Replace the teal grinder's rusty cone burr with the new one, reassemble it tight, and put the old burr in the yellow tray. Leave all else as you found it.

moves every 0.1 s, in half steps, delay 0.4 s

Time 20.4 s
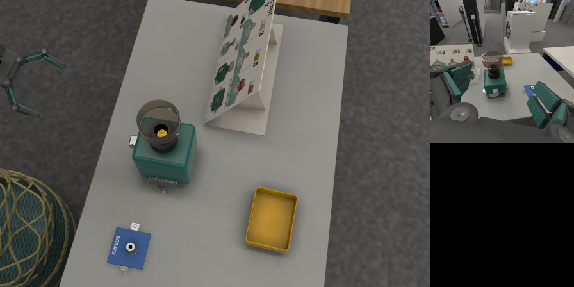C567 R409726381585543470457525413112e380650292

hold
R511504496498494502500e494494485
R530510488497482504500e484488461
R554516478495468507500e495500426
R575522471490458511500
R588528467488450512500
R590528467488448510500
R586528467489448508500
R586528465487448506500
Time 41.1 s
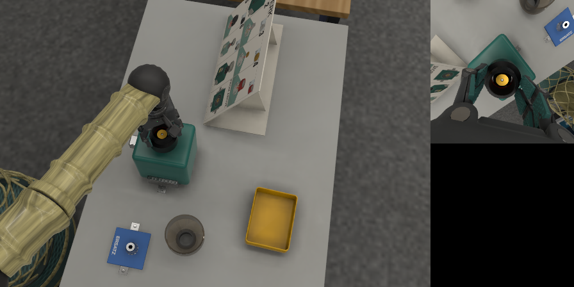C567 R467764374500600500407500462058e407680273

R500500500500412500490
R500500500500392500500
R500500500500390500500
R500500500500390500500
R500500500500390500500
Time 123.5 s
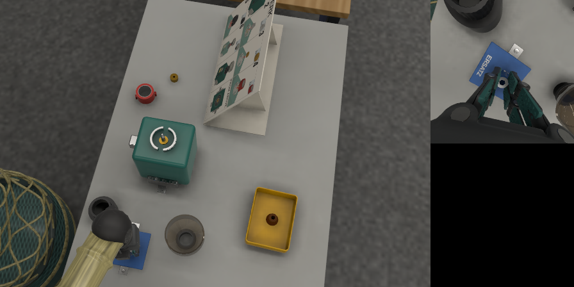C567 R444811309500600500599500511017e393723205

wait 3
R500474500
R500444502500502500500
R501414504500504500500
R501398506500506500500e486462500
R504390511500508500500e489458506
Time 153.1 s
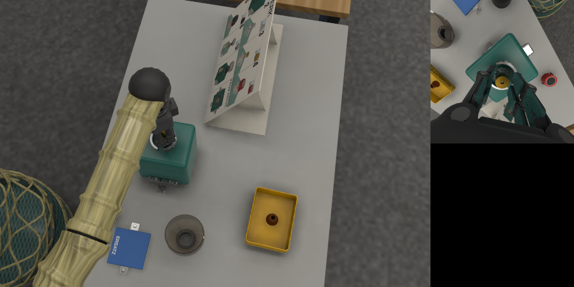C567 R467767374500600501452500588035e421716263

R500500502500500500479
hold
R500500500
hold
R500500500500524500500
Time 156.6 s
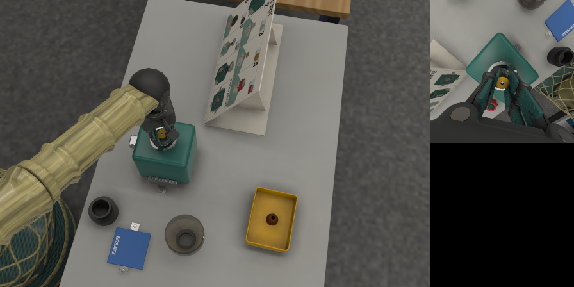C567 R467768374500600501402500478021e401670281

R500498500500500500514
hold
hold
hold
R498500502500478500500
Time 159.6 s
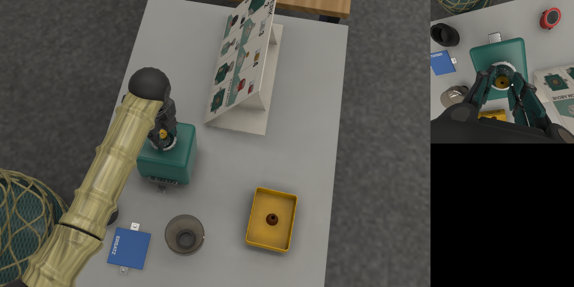C567 R467767374500600500555500583035e419708264

R500502500500398500500
R500500502500430500500
R498500502500472500500
hold
hold
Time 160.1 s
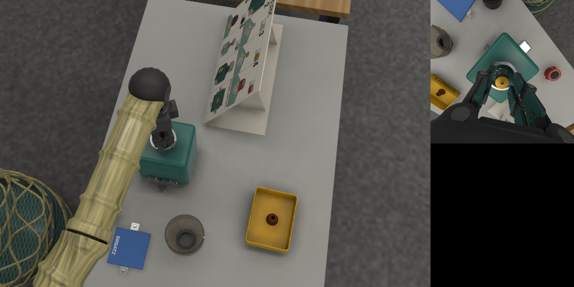C567 R467767374500600500463500593035e421716263

R500500500500500500479
hold
hold
R500498502
R500498502500504500500
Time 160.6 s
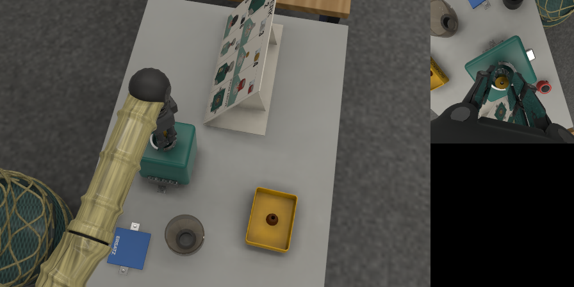C567 R467768374500600500444500583035e422718263

R500498502500536500500
R500498502500576500500
R500498502500598500500
R500498500500604500500
R500498500500604500500
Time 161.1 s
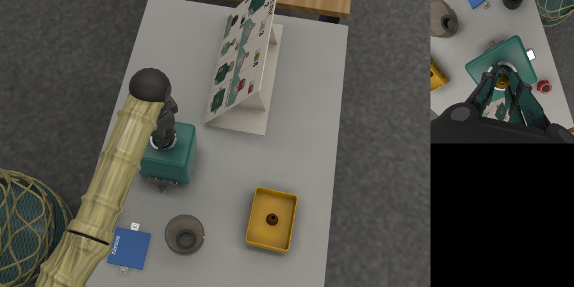C567 R467768374500600500447500585022e422718263

R500498500500604500500
R500498500500604500500e493478505
R500498500500604500500
R500498500500606500500
R500498500502606500500
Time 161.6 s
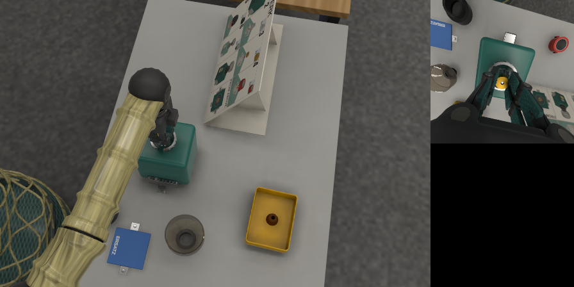C567 R467768374500600500534500594022e420711263

R500498500502604500500
R500498500500604500500
R500498500500606502500
R500498500500608502500
R500498500500608500500
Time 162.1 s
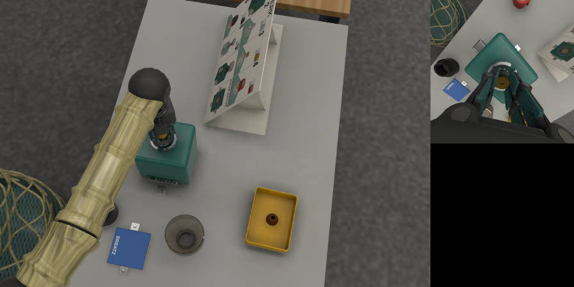C567 R467768374500600500597500525022e418704264

R498498500500608500500
R498498500500610500500
R498498500500610500500
R498498500500608500500
R498498500500608500500
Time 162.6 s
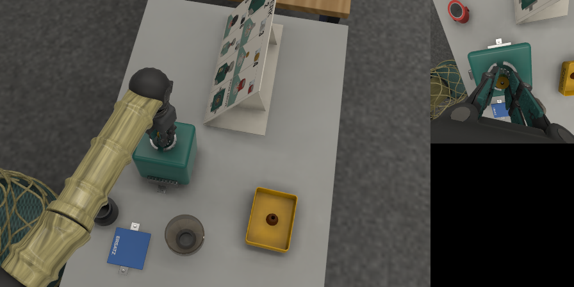C567 R467768374500600500574500432022e414695267

R498498500500610500500
R498498500500610500500
R500498502500610500500
R500498502500610500500
R500498502500610500500
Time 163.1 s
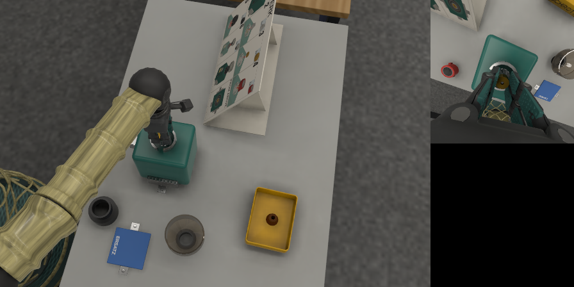C567 R467768374500600500481500402022e409684272

R500498502500610500500
R500498502500596500490
R500498502500554500500
hold
R500498502500502500500
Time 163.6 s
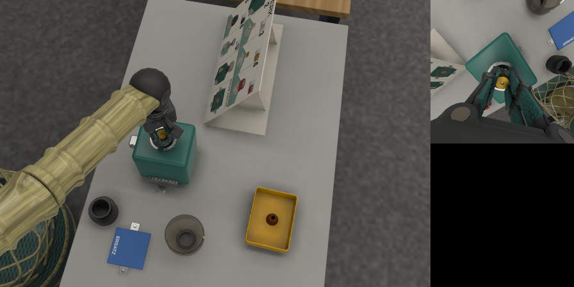C567 R467768374500600500406500465022e402673280

hold
hold
hold
R500498502500498500513
hold
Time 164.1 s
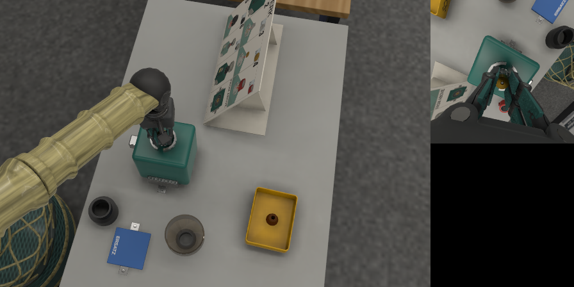C567 R467768374500600500400500499021e399668285

hold
hold
R498500500500486500500
R498500500500446500500
R500500500500410500500
R502500498500394500500
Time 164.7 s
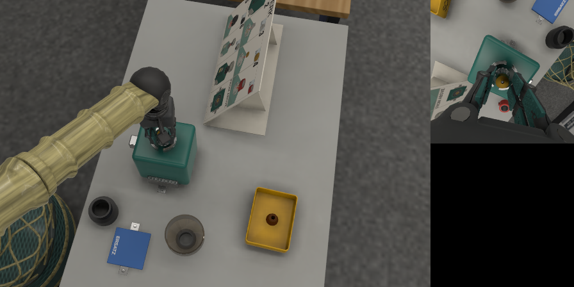C567 R467768374500600500400500499035e399668285

R500500498500390498500
R498500500500390498500
R498500500500392500500
R500500500498392500500
R500500500498390500500
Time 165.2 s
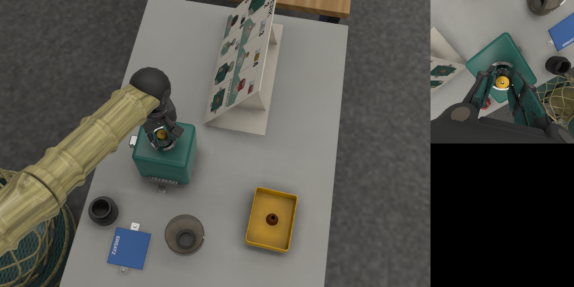C567 R467768374499600500416500445035e404674278

R500500500500390500500
R500500500500390500500
R500502500500392500500
R500500502500392500500
R500500500500390500500
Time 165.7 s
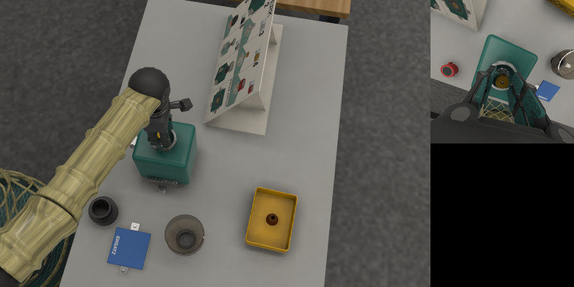C567 R467768374500600499503499400035e410686271

R500500500500390500500
R500502502500394500500
R500500502500396498500
R500500500500396498500
R500500500498396500500
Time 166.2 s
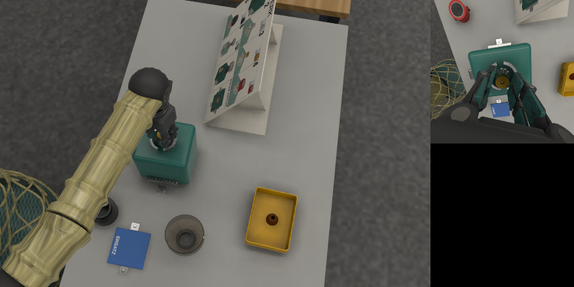C567 R467767374500600500587500450035e415697266

R500500500498396500500
R500500502500396500500
R500500500500396500500
R500500502500396500500
R500500502498396500500e510532500
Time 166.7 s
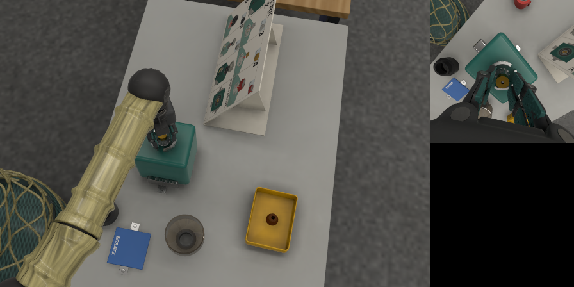C567 R467768374500600500590500544035e418705264

R500502502498396498500
R500502500500396498500
R498500502500396500500
R498498502500422500500
R500500502500464500500
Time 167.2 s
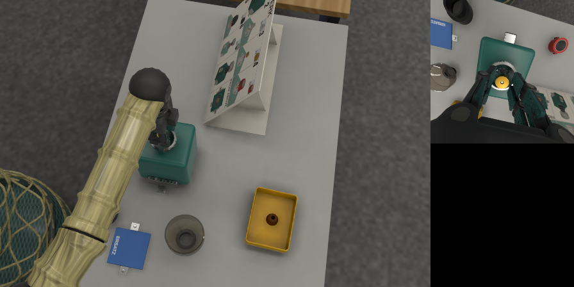C567 R467768374500600500514500599035e421713263

hold
hold
R500500500500500500475
hold
hold
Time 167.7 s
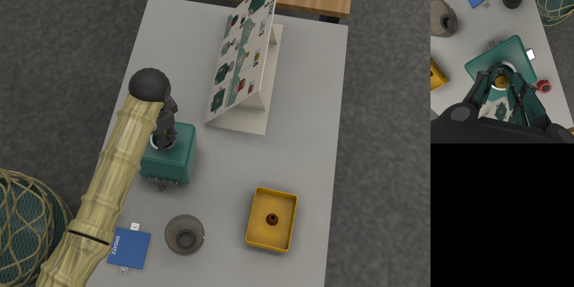C567 R467768374500600500444500583035e422718263

hold
hold
R500500502500528500500
R500500500500570500500
R500500500500596500500
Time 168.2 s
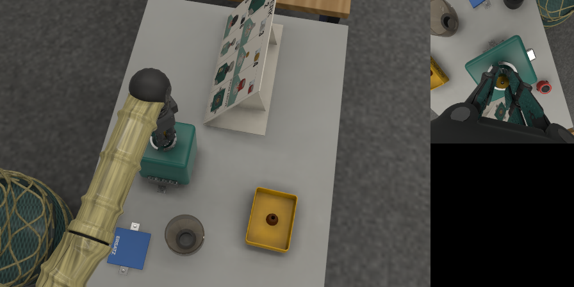C567 R467768374500600500443500582023e422718263

R500500500500604500500
R500500500500606500500e494480501
R500500500500606502500
R500498502502606502500
R498498502500606500500
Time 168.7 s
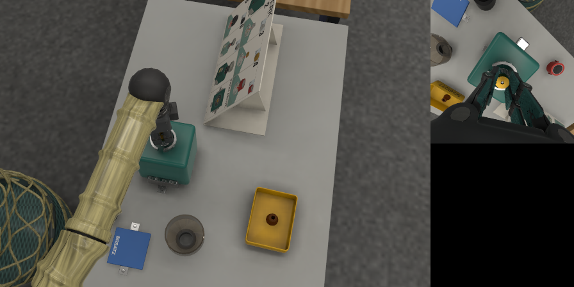C567 R467768374500600500493500600023e421715263

R498498500500606500500
R500498500500606500500
R500498500500606500500
R500498500500606500500
R500498500500606500500
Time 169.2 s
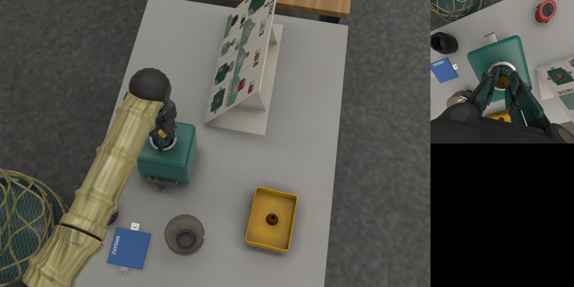C567 R467768374500600500579500561022e419708264

R500498500500606500500
R500498500500606500500
R500498500500606500500
R500498500500606500500
R500498500500606500500e486468512
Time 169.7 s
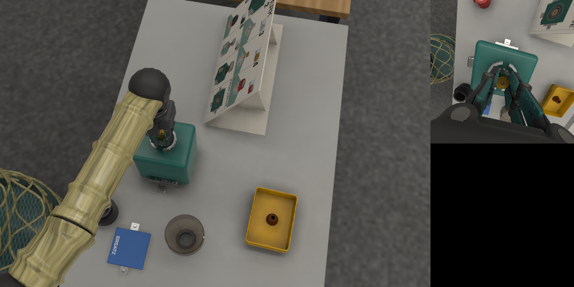C567 R467768374500600500595500468022e416700266

R500498500500606500500
R500498500502606500500
R500498500502590500500
R498498500500564500500
R498498500498550500500
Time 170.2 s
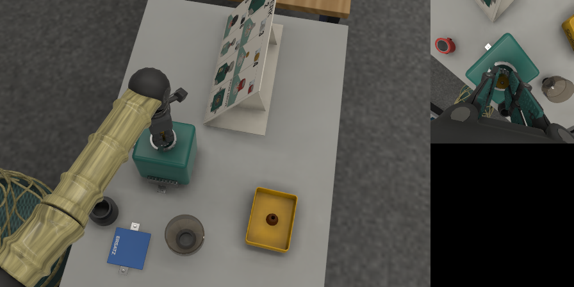C567 R467768374500600500526500403022e412690269

R498498500500546500500
R500498500500546500500
R500498500500546502500
R500498500500534500500
R498498500500516500500
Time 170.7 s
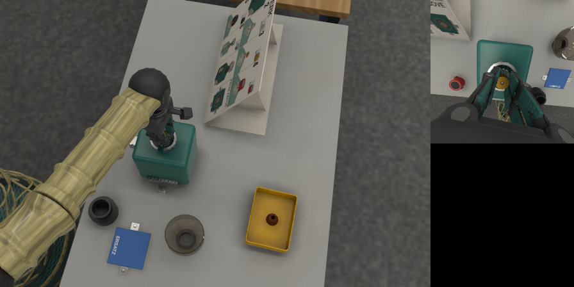C567 R467768374500600500460500408021e408683272

hold
hold
R498498500500502500523
hold
hold
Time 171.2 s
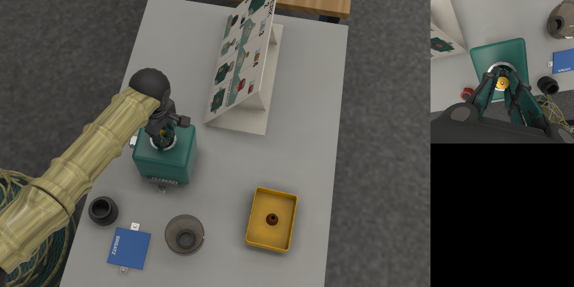C567 R467768374500600500437500422021e406679275

hold
hold
hold
R500478502500498500500
R497460508500494500530
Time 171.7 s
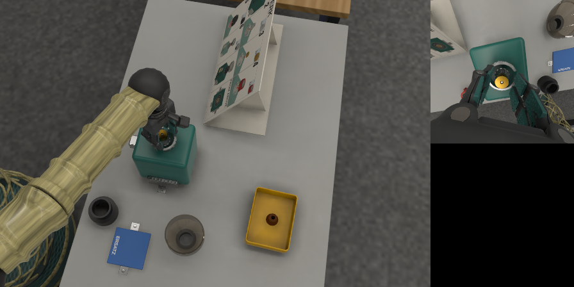C567 R467768374500600500436500423044e406679275

R487456534500484500500
R476470563498474500500
R471484585498466500500
R465494594500464500500
R463498595500464500500
R463502595500462500500
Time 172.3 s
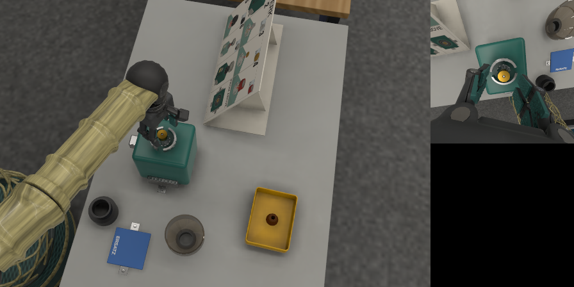C567 R465761377500600501441500419070e405677276

R463508595500462500500
R465516594502462500500
R466534588502464500500
R472554577502464500500
R476572563500462498500
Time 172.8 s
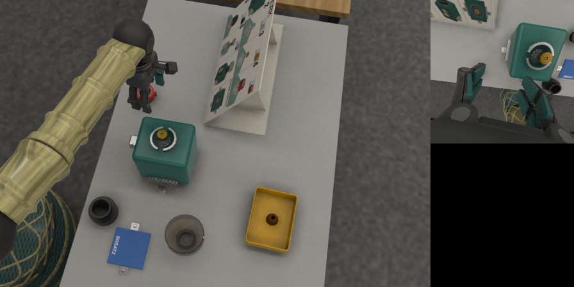C567 R457759401500600499470499405074e408680294

R483586548500462498500
R487594534502464500500
R490598523502464500500
R494596515502464498500
R495588509500468498500
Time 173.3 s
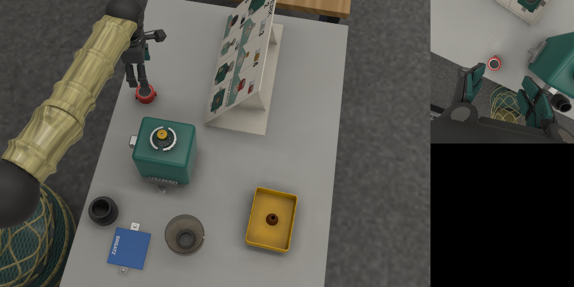C567 R449770423500600499505499400074e412689311

R497568504500476500500
R500546500500484500500
R500526500
R498514500
hold
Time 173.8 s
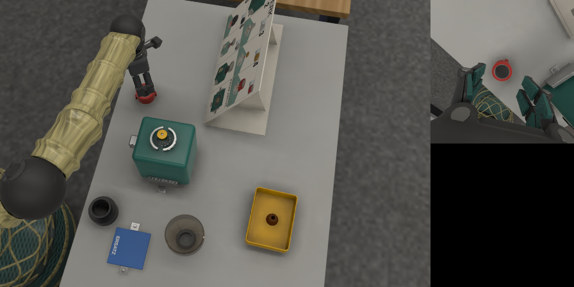C567 R447796429500600500537500407074e418704318

R500500500500498500500
hold
hold
R500516500500496500500
R500532500500492500500
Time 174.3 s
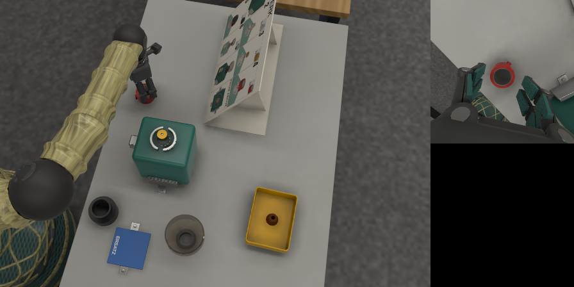C567 R447803429500600500544500410074e419708318

R500536500500492500500
R498528500
R498518500
R500512500
hold
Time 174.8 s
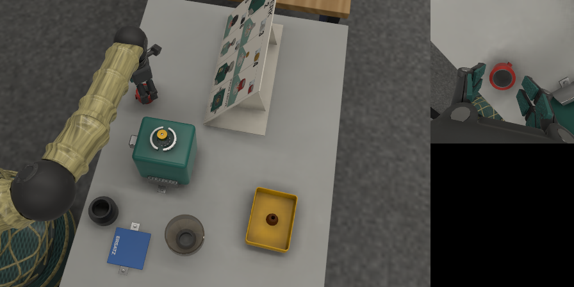C567 R447806429500600500547500412074e420711319

hold
R500498500500500500473
hold
hold
hold
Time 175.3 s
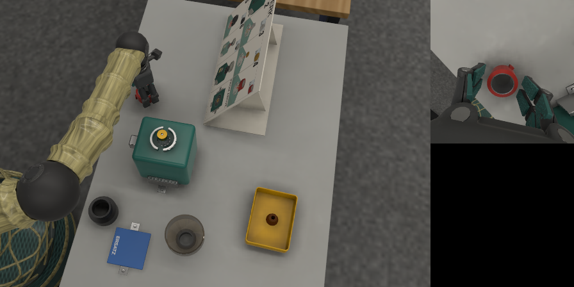C567 R447811429500600500549500413074e421713319

hold
hold
R500500500500500500492
hold
hold
hold
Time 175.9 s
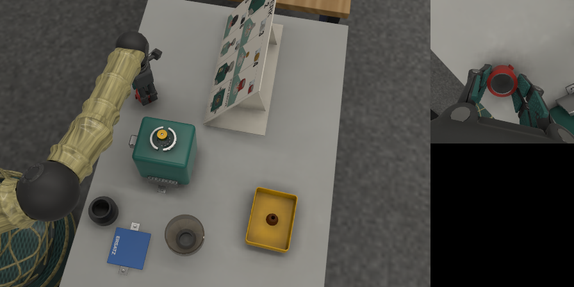C567 R447811429500600500549500413053e421713319

hold
R500476498500498500500
R500448498500494500500
R500418498500482500500
R498402498500472500500
R503392492500466500500
R504392488500464500500
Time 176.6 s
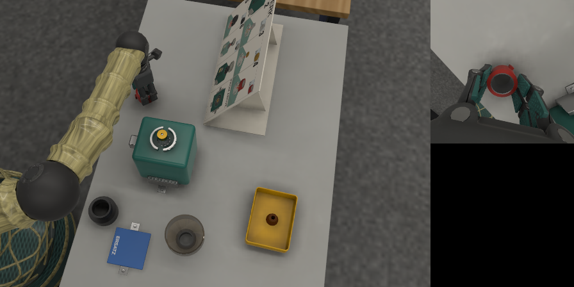C567 R447810429500600499549500413053e421712319

R507394483500464500500
R510398475500466500500
R514402462500466500500
R518408450498464500500
R524424435498464500500
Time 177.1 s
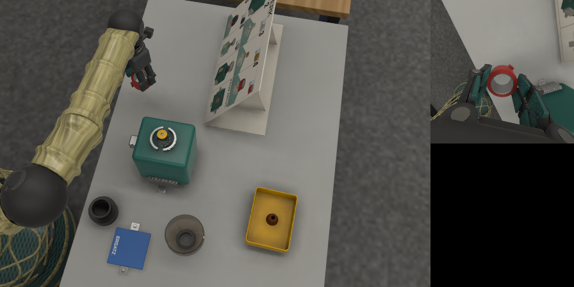C567 R447784427500600500570500428053e418702313

R530440422500466502500
R534464410500466502500
R537486403498464500500
R537498403498464500500
R538500401500466500500
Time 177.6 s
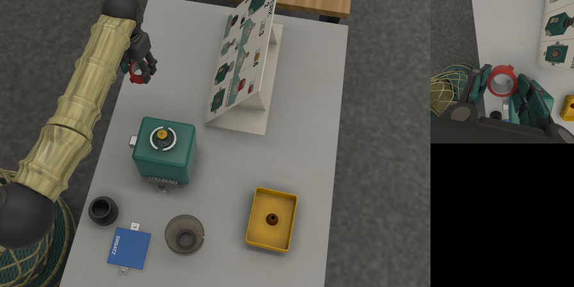C567 R451759416501600500589499455053e416694301

R538502401500466500500
R535508404498466500500
R527522429498472500500
R517534456498480500500
R507540481
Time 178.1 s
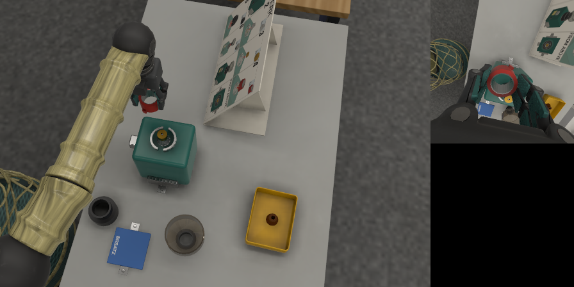C567 R461755390500600501599500486053e417697278

R501536496
R500526502500500500500
R500514502
R500506500
hold
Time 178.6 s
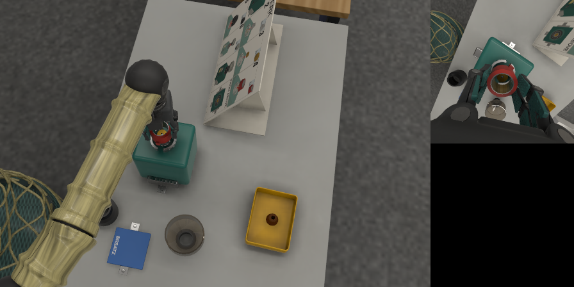C567 R467761374500600500600500508053e417703264

R498498500
hold
hold
hold
hold
